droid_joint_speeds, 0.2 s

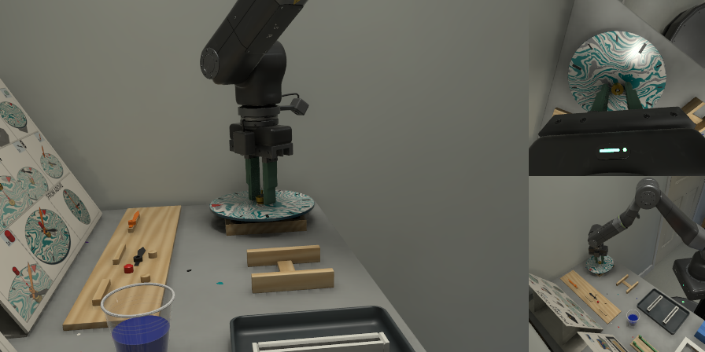R joints 15 60 68 0 52 -88, 623 -224 47, 0 0 -100, -95 31 0, 29. Torso joints 492. Camera 183 490 275, 51 -83 -23, -86 -51 -3

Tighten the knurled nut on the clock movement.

[0.00, -0.01, 0.02, 0.01, -0.03, -2.24, 0.74, 0.000]
